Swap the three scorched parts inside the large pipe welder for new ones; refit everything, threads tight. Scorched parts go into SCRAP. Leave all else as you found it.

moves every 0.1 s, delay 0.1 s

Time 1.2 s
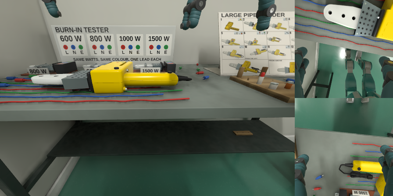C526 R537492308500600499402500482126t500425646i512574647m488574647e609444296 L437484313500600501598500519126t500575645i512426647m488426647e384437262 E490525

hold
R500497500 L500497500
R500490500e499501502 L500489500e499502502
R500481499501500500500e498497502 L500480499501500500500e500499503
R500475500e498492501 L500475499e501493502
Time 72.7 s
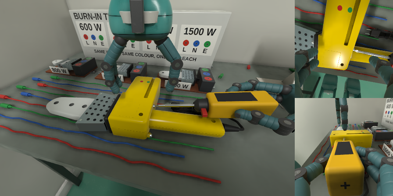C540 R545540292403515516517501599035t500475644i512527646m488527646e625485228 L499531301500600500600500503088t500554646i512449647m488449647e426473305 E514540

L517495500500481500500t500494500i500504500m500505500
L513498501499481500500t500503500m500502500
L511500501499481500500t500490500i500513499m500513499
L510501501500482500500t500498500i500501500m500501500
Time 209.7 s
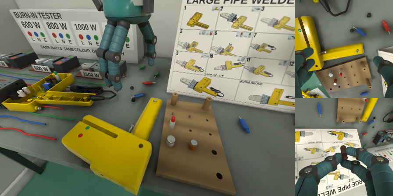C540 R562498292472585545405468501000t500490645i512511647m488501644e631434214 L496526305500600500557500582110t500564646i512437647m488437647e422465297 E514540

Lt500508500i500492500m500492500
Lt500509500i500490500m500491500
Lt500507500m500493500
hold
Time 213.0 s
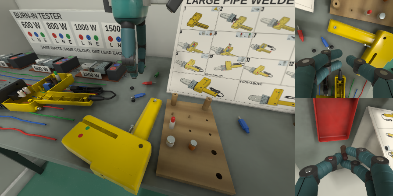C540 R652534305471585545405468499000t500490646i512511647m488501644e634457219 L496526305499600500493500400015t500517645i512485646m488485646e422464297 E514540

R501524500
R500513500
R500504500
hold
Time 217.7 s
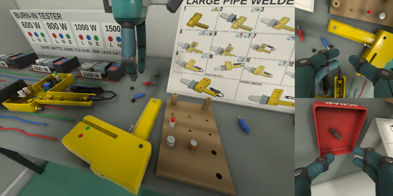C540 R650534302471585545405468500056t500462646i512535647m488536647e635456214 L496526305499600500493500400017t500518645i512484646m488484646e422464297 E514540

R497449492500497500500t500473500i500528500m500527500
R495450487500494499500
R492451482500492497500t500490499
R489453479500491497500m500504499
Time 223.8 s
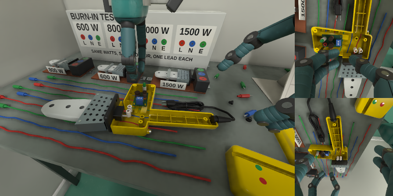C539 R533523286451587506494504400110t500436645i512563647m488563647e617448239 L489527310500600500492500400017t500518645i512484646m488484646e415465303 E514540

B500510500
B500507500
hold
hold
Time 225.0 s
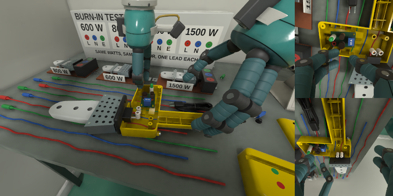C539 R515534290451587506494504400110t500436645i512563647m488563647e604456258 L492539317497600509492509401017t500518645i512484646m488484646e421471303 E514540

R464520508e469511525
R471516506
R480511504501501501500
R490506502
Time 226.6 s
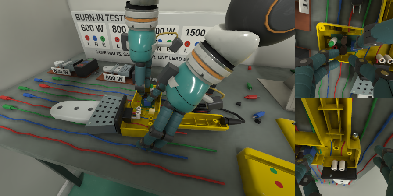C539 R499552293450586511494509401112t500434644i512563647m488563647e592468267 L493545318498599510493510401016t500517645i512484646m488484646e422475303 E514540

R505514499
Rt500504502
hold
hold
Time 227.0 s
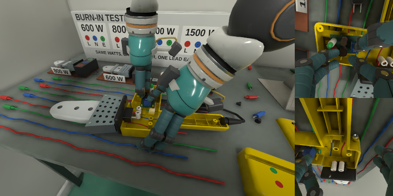C539 R499552293449585512494511401113t500433644i512563647m488563647e592468267 L493546318498599510493510401016t500517645i512484646m488484646e422475303 E514540

Rt500505502
Rt500506503 L500499503
L500499504
Rt500507503
hold
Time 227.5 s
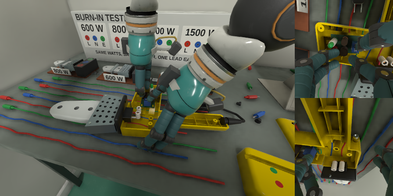C539 R499552294449585513494511401112t500435646i512563647m488563647e592468267 L493546319498599510493510401016t500517645i512484646m488484646e422475303 E514540

Rt500507502
hold
L501501502
Rt500507501 L501504502500499501500
L500506502
Rt500507501 L500507501
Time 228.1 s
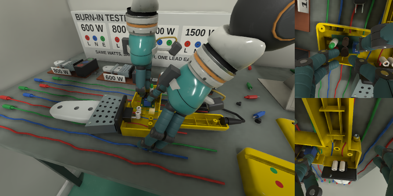C539 R499552294449585513494511401111t500435645i512563647m488563647e592468267 L493547319497599510494510401016t500517645i512484646m488484646e422475303 E514540

L500507501
L500507501
L501506502t500501500
Rt500508502 L501505502
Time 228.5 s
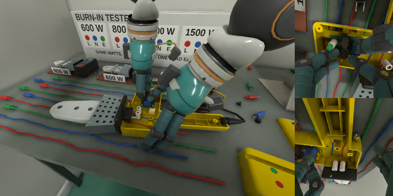C539 R499552294449585513494511401111t500435645i512563647m488563647e592468267 L493549319497599510494510401015t500516645i512484646m488484646e423477303 E514540

Lt500502501
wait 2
Lt500496500i500504500m500504500
hold
Lt500496500i500505500m500504500
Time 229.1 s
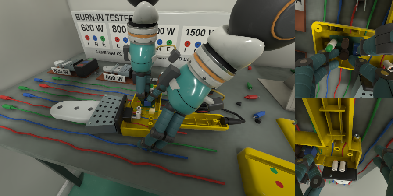C539 R499552294449585513494511401111t500435645i512563647m488563647e592468267 L493550319497599510493510401014t500516645i512485646m488485646e423477303 E514540

Rt500509503 Lt500495500i500499500m500505500
Lt500495500i500499500
Lt500499499m500505500
Lt500500499m500505500
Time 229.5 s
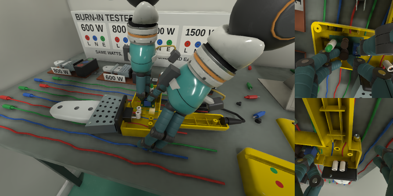C539 R499552294449585513494511401111t500435646i512563647m488563647e592468267 L493550319497599510493510401009t500513646i512484647m488490646e423477303 E514540

Rt500509502 Lm500505500
Lt500497499i500503499m500501499
Lt500490496i500507497m500504497
Lt500484493i500512495m500508495
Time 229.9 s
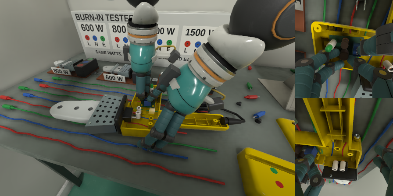C539 R499552294449585513494511401110t500436646i512563647m488563647e592468267 L493550319497599510493510401006t500513645i512485647m488494646e423477303 E514540

Lt500482492i500513495m500510495
Lt500485493i500514495m500507497
Lt500487494
Li500515494
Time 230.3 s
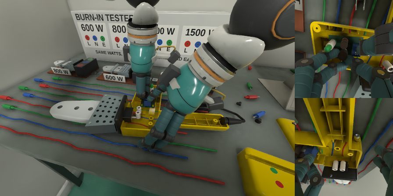C539 R499552294449585513494511401110t500436646i512563647m488563647e592468267 L493550319497599510493510401000t500509644i512485647m488501642e423477303 E514540

hold
Rt500509501
L502499502
L502497503
L503496503
L503496503
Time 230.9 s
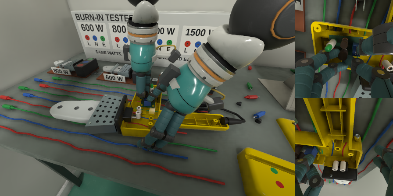C539 R499552294450585513494511401110t500436645i512563647m488563647e592468267 L493549319497599510493510401000t500509644i512485647m488501642e423477303 E514540

L502497503
Lt500489495
Rt500508502 Lt500492497i500513495m500501500
L501500501t500490496i500514495
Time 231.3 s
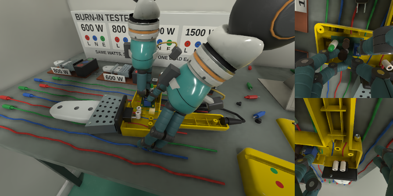C539 R499552294450585513494511401110t500436645i512563647m488563647e592468267 L493548319497599510494510401000t500510644i512485647m488500643e423476303 E514540

Rt500509503 Lt500490496
L501499501t500496499i500508498m500497502
Rt500509503 L500496500i500508497m500498501
L499492500
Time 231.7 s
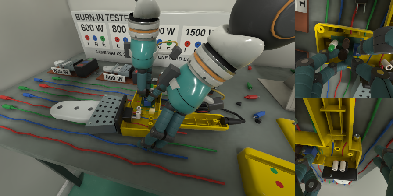C539 R499552294449585513494511401110t500436646i512563647m488563647e592468267 L493547319497599510494510401002t500510645i512485647m488498644e423476303 E514540

L499489501t500495498i500511496
L499488501t500497499i500508497m500498501
L500487501
L500487501
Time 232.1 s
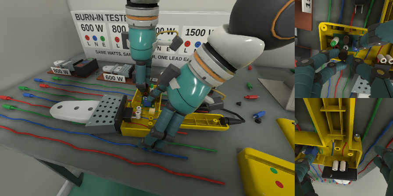C539 R499552294449585513494511401110t500436646i512563647m488563647e592468267 L493542319497599510493510401003t500511645i512485647m488497645e422473304 E514540

L500488502i500507498
Rt500509502 L500491502
L500495501
Lt500497499
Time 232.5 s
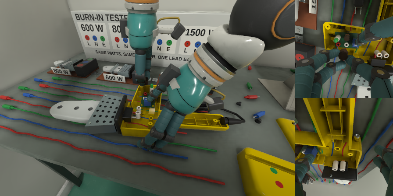C539 R499552294449585513494511401110t500436646i512563647m488563647e592468267 L493537319497599510494510401003t500511645i512485647m488497645e422470304 E514540

Rt500508502
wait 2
Rt500508501
L501502501
L501503501
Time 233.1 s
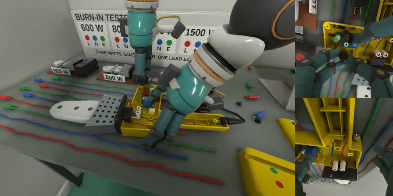C539 R499552294449585513494511401110t500436646i512563647m488563647e592468267 L493537319497599510494510401003t500511646i512485647m488497645e422470304 E514540

Rt500508502
hold
hold
R503508498e495500504
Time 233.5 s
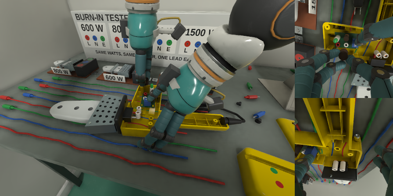C539 R499552294450585513494511401111t500435645i512563647m488563647e592468267 L493538319497599510494510401003t500511646i512485647m488497645e422470304 E514540

R502502500e495496504
R501494500e497493502
R502486499t500508501i500497500m500496500
R506478496497499499500t500509499i500489499m500488500
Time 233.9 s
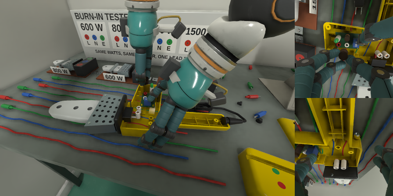C540 R508551294451587509492506400103t500443647i512563647m488562647e600466268 L502540320497599510493510401003t500511646i512485647m488497645e430473304 E514540

R514477492500496496500m500488500
R527478486503491493500i500489500m500488500
R538479482505487491500t500503499i500487500m500488500
R544480479505486490500t500504500i500487500m500488500e525470476
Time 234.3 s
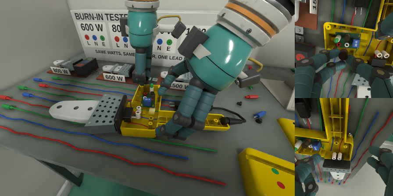C539 R514537287460591507509512401080t500450646i512547647m488546647e600453262 L493537319497599510494510401003t500511646i512485647m488497645e422470304 E514540

R544480478505486489500t500505500i500488500m500488500e523470473 L500500499
R544480479504486489500t500507500i500488500m500488500e523474470 L500491499
R544479481504485489500t500508500i500488500m500488500e523477468 L502482499500501500500
R545479483503485489500t500508500i500488500m500488500e521481467 L508476494502504502500
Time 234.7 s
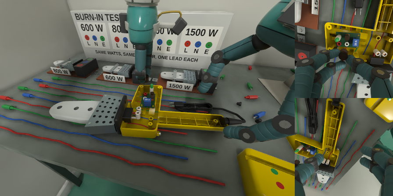C539 R534528278473596507533516407058t500458646i512533647m488532647e610441248 L494532318497599511492510401003t500511646i512485647m488497645e422468304 E514540

R546478486503485489500t500511500i500488500m500488500e520482464 L514471489505508503500
R546477488502484489500t500512500i500488500m500488500e517483463 L520466484506511505500
R545478489501484489500t500512500i500488500m500488500e516488464 L523465481507512506500
R545477490501484489500t500512500i500493500m500495500e515490463 L524464481507513506500
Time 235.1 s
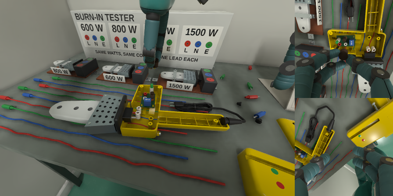C539 R552518274485599506553513416035t500469646i512521647m488520647e619434231 L501518312493598520477518404003t500511646i512485647m488497645e432458305 E514540

R546478490501484489500t500512500i500495500m500495500e512491463 L524466481507513507500
R546476490501484489500t500512500i500496500m500497500 L524463481507513507500
R545476489499484489500t500509496i500491497m500490497 L524463480507513507500e535460489
R545476490499484489500t500503500i500498500m500498500 L524464481507512508500e535451483
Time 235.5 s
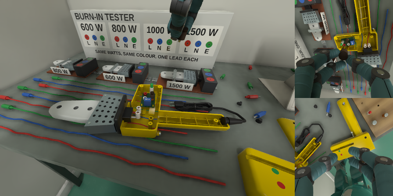C540 R581510269500600505573504432015t500483645i512514646m488514646e632434214 L520505305488594533456525414003t500511646i512485647m488497645e455447303 E514540

R546477490499484489500t500508497i500494498m500494498 L523466482506511508500e533455480
R546478490498485489500t500519493i500488495m500488495 L518474485504509506500e526470483
R544478491497485490500t500501500i500499500m500499500 L512481490503507505500e517479487
R535481493497487491500t500494503i500505502m500505502 L506490496e509488492
